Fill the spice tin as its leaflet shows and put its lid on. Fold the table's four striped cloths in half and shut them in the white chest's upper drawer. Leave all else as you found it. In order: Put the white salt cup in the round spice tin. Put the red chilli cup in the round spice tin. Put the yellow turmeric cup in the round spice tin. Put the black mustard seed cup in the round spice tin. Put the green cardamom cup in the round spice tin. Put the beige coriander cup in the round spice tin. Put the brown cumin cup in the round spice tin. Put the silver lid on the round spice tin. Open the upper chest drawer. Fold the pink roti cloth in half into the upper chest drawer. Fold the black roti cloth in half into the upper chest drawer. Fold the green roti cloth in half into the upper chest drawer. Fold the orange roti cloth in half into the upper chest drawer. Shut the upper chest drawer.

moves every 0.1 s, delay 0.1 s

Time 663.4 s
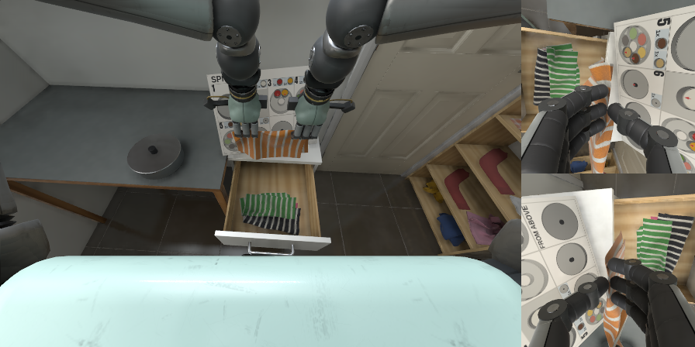C558 R532594345500597526500526403000t500492644i523509647m500509646r477509647e597501300 L492592348500597526500474597000t500508644i523491646m500492645r477490646e427499306 E500558

hold
hold
R499502498 L499502498
R500506497 L500506498
R501515496 L500515496
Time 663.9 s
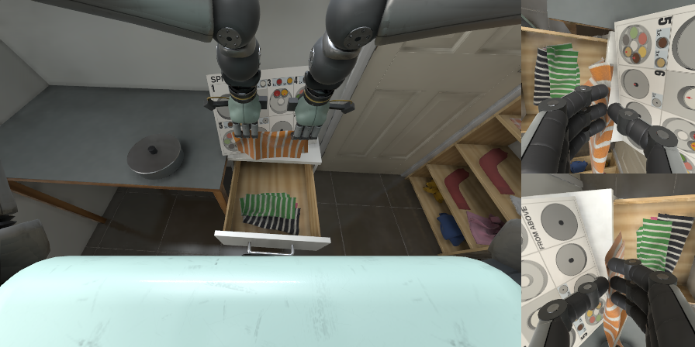C558 R532595345500597526500526403000t500492644i523509647m500509646r477509647e597502300 L492594348500597526500474597000t500508644i523491646m500492645r477490646e427500306 E500558

R501524495 L500524494
R500530493501501500500 L501531494501501500500
R500533492 L501534493
R501534492501501501500e499517511 L500534492501501500500
R501535492e498518511 L500534492
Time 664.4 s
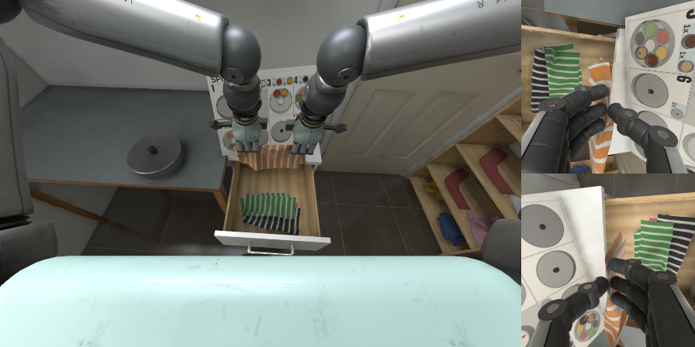C558 R533614341500596527498527404000t500492644i523509647m500509646r477509647e597510306 L493612345500596527502473596000t500509644i523491646m500492645r477490646e429509312 E500558

R501533493 L501534493501501500500
R501533494501500500500 L501534494e510519510
R500533496 L500533497501500500500
R500535498502500500500 L500534498502500500500
R500536500 L499536499
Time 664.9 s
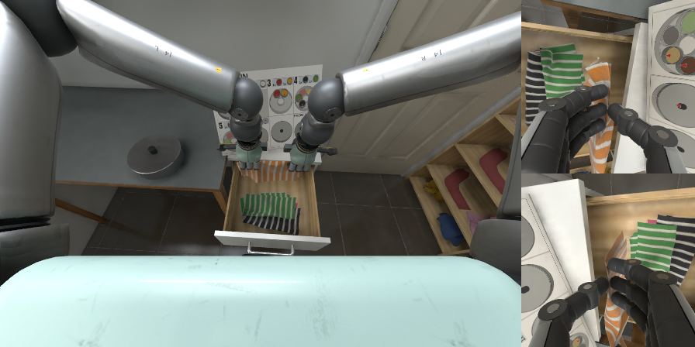C558 R533633339500596529498529404000t500492644i523509647m500509646r477509647e595521312 L493632343499596529502471596000t500508644i523491646m500492645r477490646e433519318 E500558

R500534500502500500500e493523510 L499534500502500500500
R499532501e493521509 L499532501
R500530502502500500500e494522508 L500530501502501500500
R500526504503500500500e497521506 L500526502503501500500
R500523504503500500500e502526504 L499523504503500500500
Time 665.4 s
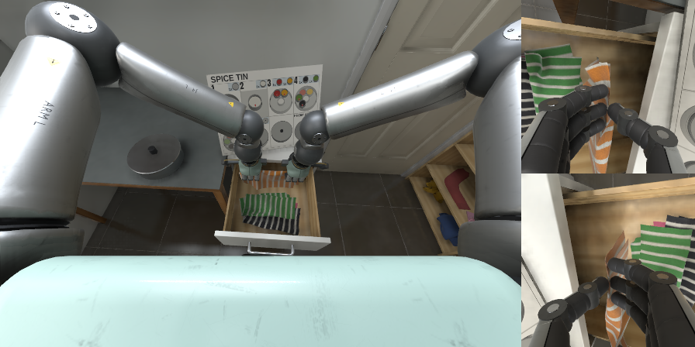C558 R533648341500595532498532405000t500492644i523509647m500509646r477509647e592533316 L493647345499595532503468595000t500508644i523491646m500492645r477490646e437531321 E500558

R500521505504500500500e504529503 L499521506503500500500
R500520506504500500500e502524502 L500519506503500500500e500520503
R500519505503500500500 L501519504503500499500e496526503
R499517503502500500500 L499518503503500499500e497525503
R499514499e500515501 L499515500502500500500e500517501
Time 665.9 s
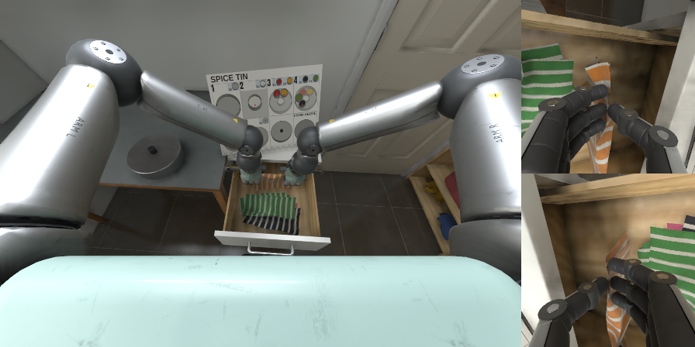C558 R533659344500593537498537407000t500492644i523509647m500509646r477509647e592545318 L493659348499593537503463593000t500508644i523491646m500492645r477490646e437543323 E500558

R499512497e503517499 L500512496e504512501
R500513495e503518498 L501512495e502514501
R500511496e505517498 L500511496e499515501
R500511497e502513499 L499511497e496516500
R500511499 L499511498e495516500
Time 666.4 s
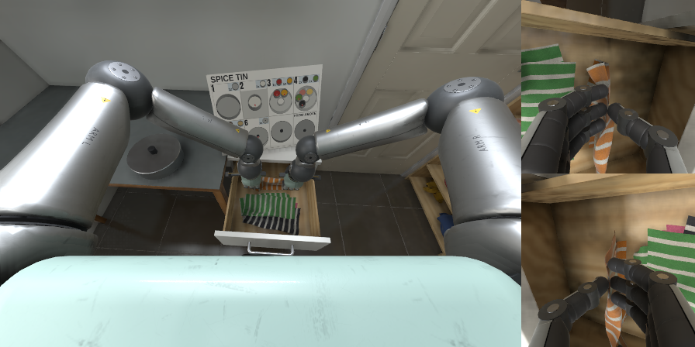C558 R533666343500593537498537407000t500492644i523509647m500509646r477509647e593553317 L493665346499593537503463593000t500508644i523491646m500492645r477490646e437550323 E500558

R499509499 L500509500
R499508499 L500508500
R500505500 L500505499
R500502500 L499503499
R500500499
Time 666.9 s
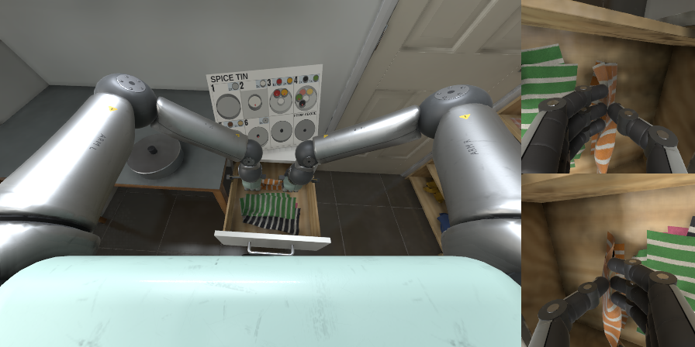C558 R533670343499593537498537407000t500492644i523509647m500509646r477509647e593555317 L493669347499593537503463593000t500508644i523491646m500492645r477490646e437554323 E500558

hold
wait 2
R500498500 L500497500
R500496501 L500496500
R499492502 L500492501
R499489502 L499489503
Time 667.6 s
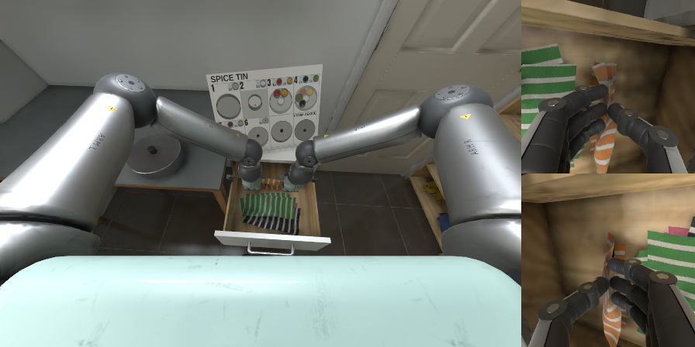C558 R533669343499593537498537407000t500492644i523509647m500509646r477509647e593555317 L493668347499593537503463593000t500508644i523491646m500492645r477490646e437553323 E500558

R500487503 L499488503
R500488503 L500489502
R499492500 L500492499
R499497495 L500497496
R499500492 L500500493499500500500
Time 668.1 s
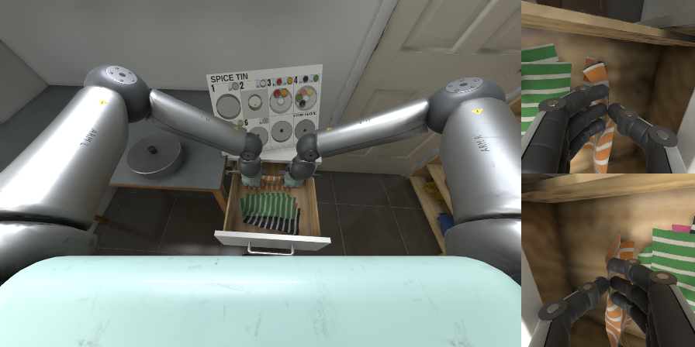C558 R533664344499593537498537407000t500492644i523509647m500509646r477509647e594552317 L493664348499593537503463593000t500508644i523491646m500492645r477490646e436550323 E500558

R500502490499500500500 L500502490
R500503490 L500503489
R500504490 L500504490499500500500
R500505492499500500500 L499505492
R500506494 L499506494499500500500
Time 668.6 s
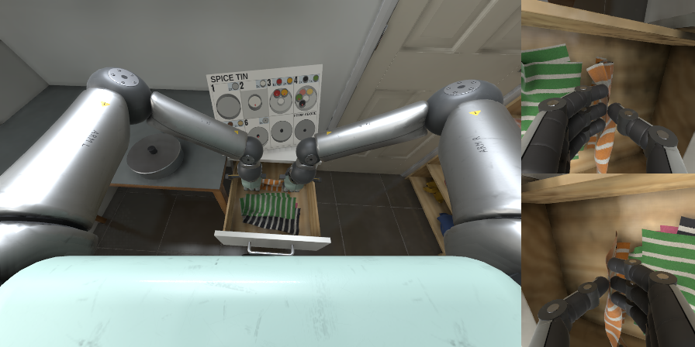C558 R533666339499593536498536407000t500492644i523509647m500509646r477509647e594554317 L493665344499593536503464593000t500508644i523491646m500492645r477490646e436552323 E500558

R500507496499500500500 L500506496
R499507496499500500500 L500506497499500500500
R499504497 L500505497
R500502498
L499500498
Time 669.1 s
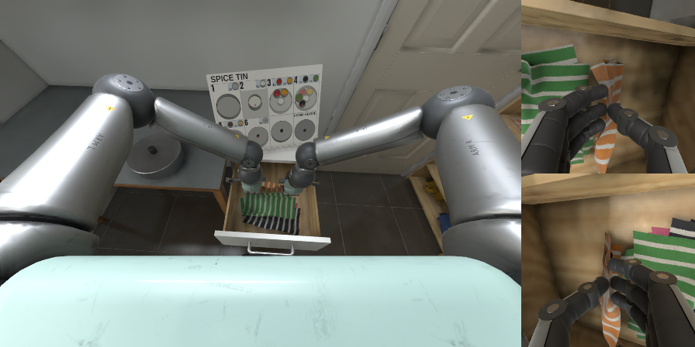C558 R533669338499594534498534406000t500492644i523509647m500509646r477509647e594556317 L493669342499594534503466594000t500508644i523491646m500492645r477490646e437554323 E500558

hold
hold
hold
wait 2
R499498499 L500499499
R499497498 L500498498
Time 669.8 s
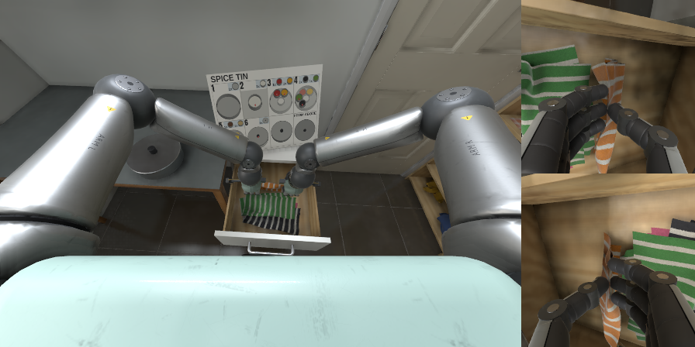C558 R533670338499594534497534406000t500492644i523509647m500509646r477509647e594556317 L493669342499594534503466594000t500508644i523491646m500492645r477490646e437554323 E500558

R499495496499500500500 L500495496499500500500
R500493494 L500493494
R500493492499500500500e499493501 L500492493499500499500
R500493491499500500500 L500493491
R499495490498500500500 L499495490498500500500
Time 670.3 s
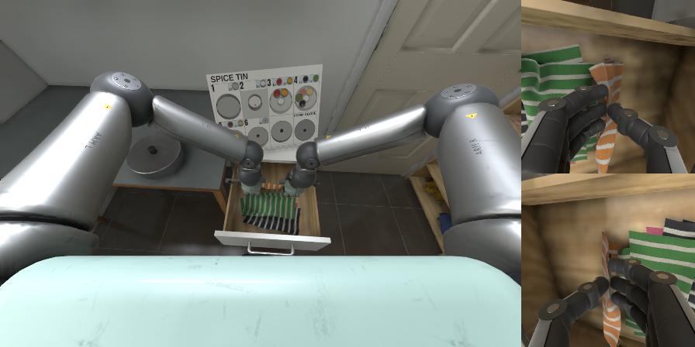C558 R533667335499594533497533406000t500492644i523509647m500509646r477509647e594553317 L493666339500594533503467594000t500508644i523491646m500492645r477490646e435552323 E500558

R499498489497500500500 L499498489
R500500489 L500500489498500500500
R500501489498500500500 L501501489497500500500
R500503488497500500500 L500503488497500500500
R499505488 L500504487498500500500e503502500
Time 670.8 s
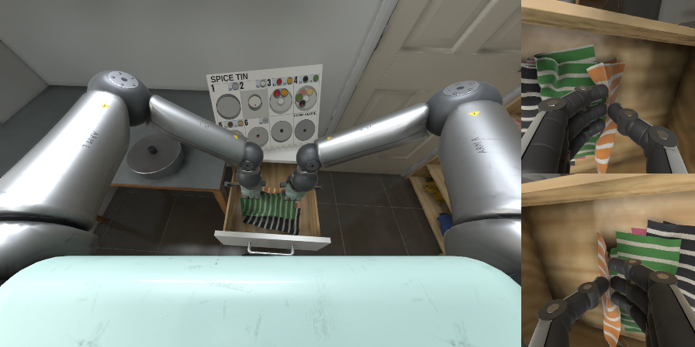C558 R533667329499596528497528404000t500492644i523509647m500509646r477509647e594554317 L493666333500596528503472596000t500509644i523491646m500492645r477490646e436553323 E500558

R500506488498500499500 L500506487497500500500
R500506488497500500500 L500506488497500500500
R500507488497500500500 L499507489497500500500
R500507489497500500500 L500507489497500500500
R500507490496500500500 L500508489497500500500
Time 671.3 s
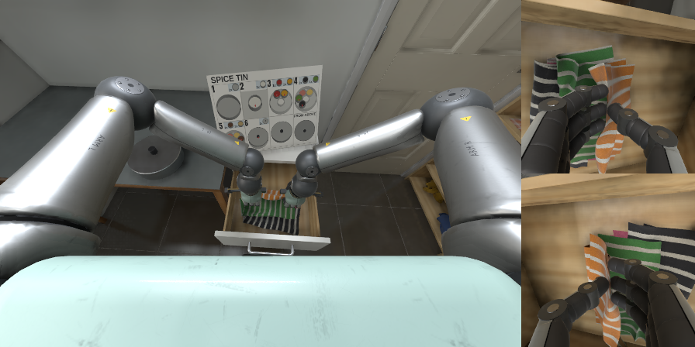C558 R533671323499597524498524403000t500492644i523509647m500509646r477509647e593557317 L493670327500597524503476597000t500509644i523491646m500492645r477490646e436556323 E500558

R500508490496500500500 L500508490496500500500
R500509490496500500500 L499508491496500500500
R499508490496500500500 L499508491496500500500
R499508491496500500500 L499508490496500500500
R500509492496500500500 L500508491496500500500
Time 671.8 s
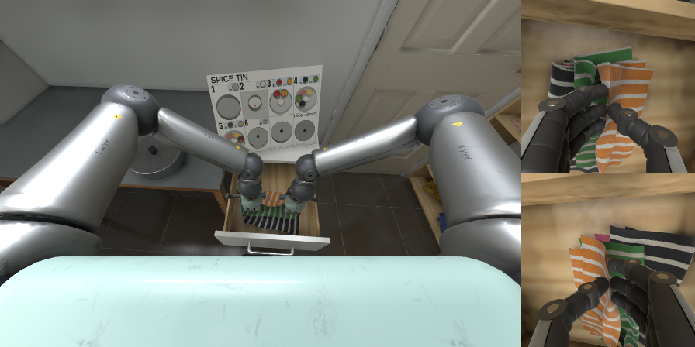C558 R533676318499599516498516401000t500492644i523509647m500509646r477509647e593561317 L493675322499599516503484599000t500509644i523491646m500492645r477490646e436560322 E500558

R500509493496500500500 L500509493496500499500
R500508493496500500500 L500509493495500499500
R500508494496500500500 L500508494496500500500
R500507495496500499500 L500506495497500500500
R500504496 L500504496498500500500
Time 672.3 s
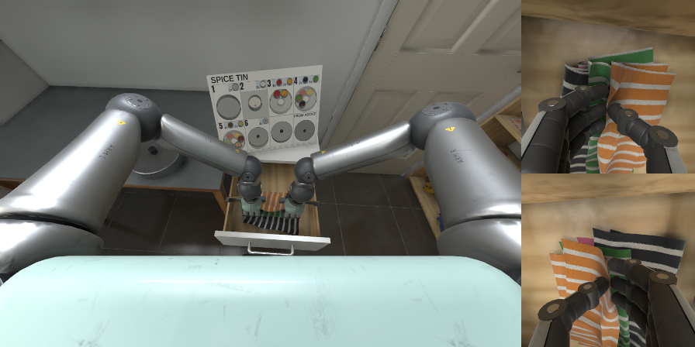C558 R534681315500600509498509400000t500492644i523509647m500509646r477509647e593564316 L494680319500600509503491600000t500509644i523491646m500492645r477490646e436563322 E500558

R500501498499500500500
R500500498 L500500498499500500500
hold
hold
hold
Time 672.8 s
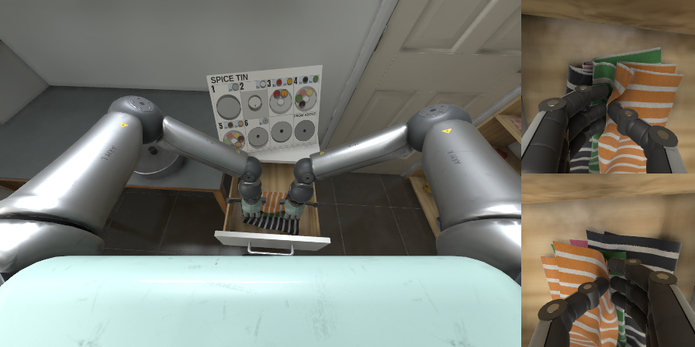C558 R534682314500600507498507400000t500492644i523509647m500509646r477509647e593564316 L494681318500600507503493600000t500509644i523491646m500492645r477490646e436564322 E500558

R499500500501500500500 L499499499502500500500
R499500499502500500500 L500500498503500500500
R500501498504500500500 L500500495506500500500
R500502497506500500500e502508498 L500501493509500500500
R500503497507500500500e504513496 L499502491511500500500e512504500
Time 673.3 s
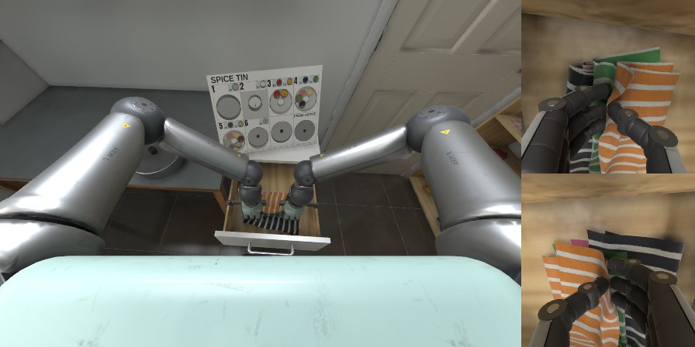C558 R534683314500599512498512401000t500492644i523509647m500509646r477509647e593566316 L494681316500599515503485599000t500509644i523491646m500492645r477490646e438565322 E500558

R500502497507500500500 L499502492511500500500
R500501498506500500500 L500500495508500500500
R499500498504500500500 L500500496505500500500
R499500499
hold
